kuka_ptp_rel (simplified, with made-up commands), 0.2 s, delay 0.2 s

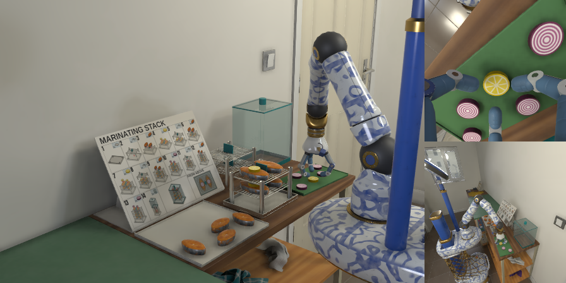R joints 7 31 -33 117 27 39 -73, 393 -229 31, 0 0 -100, 96 27 0, 45, tips 0 -31 133, 26 15 133, -27 15 133. Torso joints 501. Base. Camera -463 1278 704, 63 -71 -30, -75 -66 -1

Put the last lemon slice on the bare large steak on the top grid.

PTP_REL {A1 0.76, A2 1.40, A3 1.08, A4 0.11, A5 1.01, A6 -1.26, A7 -0.44}
